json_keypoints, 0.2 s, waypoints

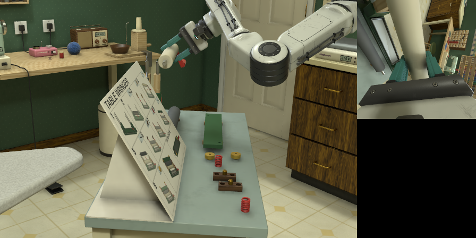R 867 173 252, 72 37 -59, 52 27 81, 43. Base. Camera 76 1376 517, 50 -80 -32, -84 -53 2
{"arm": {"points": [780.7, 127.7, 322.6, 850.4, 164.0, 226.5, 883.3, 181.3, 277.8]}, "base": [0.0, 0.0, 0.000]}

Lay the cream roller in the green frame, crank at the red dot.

{"arm": {"points": [803.2, 129.8, 320.9, 888.7, 174.7, 245.8, 907.7, 184.5, 288.3]}, "base": [0.0, -0.1, 0.000]}
